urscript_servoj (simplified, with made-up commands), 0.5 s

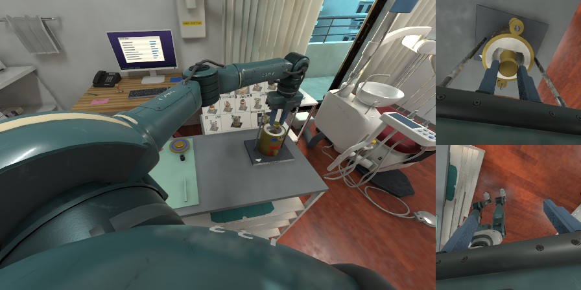R joints -14 134 42 94 -45 104 -148, 373 -303 476, 0 0 -100, 0 -100 0, 110. L joints 87 24 -84 50 -95 92 78, 618 218 169, 0 -1 -100, 78 -63 0, 31. Torso joints 490. Base. Head 42 45. Camera 90 55 541, 52 47 -71, 67 -74 0
right: servoj([-0.2518, 2.3384, 0.7327, 1.6368, -0.7822, 1.8084, -2.5869])
right: rq_move(0)
left: servoj([1.5128, 0.4150, -1.4661, 0.8804, -1.6544, 1.5980, 1.3558])
left: rq_move(183)
set_torso([0.490])
set_base([0.000, 0.000, 0.0000])
set_head([0.7347, 0.7849])

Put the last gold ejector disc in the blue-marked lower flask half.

left: servoj([1.4889, 0.4170, -1.4710, 0.8826, -1.6621, 1.5711, 1.3552])
left: rq_move(191)
